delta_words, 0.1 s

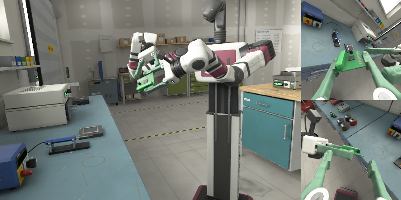R -17 53 859, -10 64 -76, -83 38 42, 94. L -13 90 807, -83 37 42, -3 -77 64, 59. Camera 382, -1 20 98, 100 6 0

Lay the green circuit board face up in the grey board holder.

R right 0 L up 1 tipnear 20 cw 9 tipleft 10 close 8
